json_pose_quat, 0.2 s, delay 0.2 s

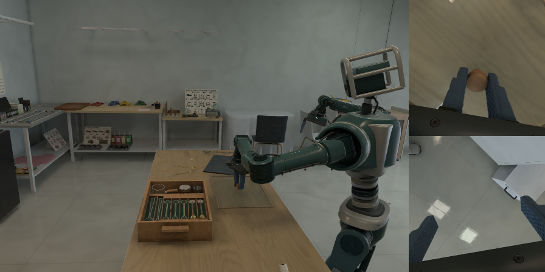R 373 -375 1156, 21 11 -97, 97 13 22, 110. L 446 270 1018, 1 0 -100, 97 -26 1, 25. Base. Camera -232 1335 1577, 62 -74 -25, -76 -65 2
{"right": {"position": [0.373, -0.375, 1.156], "rotation": [0.043, 0.649, 0.751, 0.111], "gripper": 0.110}, "left": {"position": [0.446, 0.270, 1.018], "rotation": [0.002, 0.793, 0.609, 0.003], "gripper": 0.025}, "base": [0.000, 0.000, 0.000]}

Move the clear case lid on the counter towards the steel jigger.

{"left": {"position": [0.446, 0.270, 1.009], "gripper": 0.014}}
